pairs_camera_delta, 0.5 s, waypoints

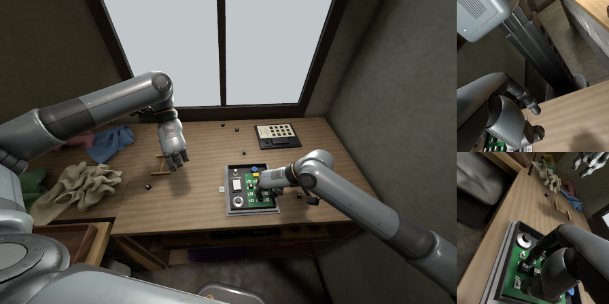R 134 152 636, -1 63 78, -98 -17 12, 11, tips 16 27 124, 25 65 125, 6 44 75, -13 40 67. L -169 35 569, 0 66 75, -38 -69 61, 7, tips 16 -30 123, 25 -63 125, 6 -43 75, -13 -40 66. Base. Head 11 48. Camera 642, 0 -66 -75

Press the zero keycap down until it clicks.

R: position x=+1 y=+9 z=+11 rotation rx=-2.9 ry=+0.3 rz=-0.8 grip=-1 thumb thumb_x=+0 thumb_y=+1 thumb_z=+0 index index_x=+0 index_y=+0 index_z=+0 middle middle_x=+0 middle_y=+0 middle_z=-1 ring ring_x=+0 ring_y=+0 ring_z=+0 | L: position x=+0 y=+0 z=+0 rotation rx=+0.0 ry=-0.1 rz=+0.2 grip=+1 thumb thumb_x=+0 thumb_y=+0 thumb_z=+0 index index_x=+0 index_y=-1 index_z=+0 middle middle_x=+0 middle_y=+0 middle_z=+0 ring ring_x=+0 ring_y=+0 ring_z=+0 | base forward=+0 left=+0 turn_left=+0.0
